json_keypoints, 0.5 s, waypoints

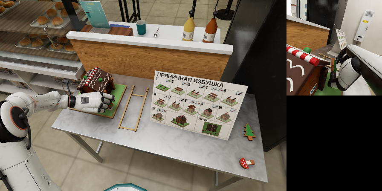R 645 -25 83, 36 -41 -84, -18 -91 36, 20, tips 23 37 155, 24 95 156, 9 64 89, -15 61 80, -31 60 73. Base. Camera 95 -279 837, 60 5 -80, -3 -100 -9
{"arm": {"points": [601.3, 23.8, 183.6, 648.3, -6.4, 75.5, 641.0, -43.4, 90.2], "thumb": [23.3, 37.4, 154.6], "index": [24.0, 94.7, 156.5], "middle": [8.9, 63.6, 89.0], "ring": [-14.7, 61.3, 79.6], "little": [-31.3, 59.6, 72.5]}, "base": [0.0, 0.0, 0.000]}

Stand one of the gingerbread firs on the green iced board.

{"arm": {"points": [599.1, 23.8, 178.4, 646.2, -13.6, 73.8, 641.8, -36.9, 83.2], "thumb": [23.4, 40.5, 153.6], "index": [25.0, 90.7, 154.5], "middle": [8.9, 63.6, 91.1], "ring": [-14.7, 60.3, 80.6], "little": [-30.3, 58.6, 73.5]}, "base": [0.1, 0.1, 0.000]}
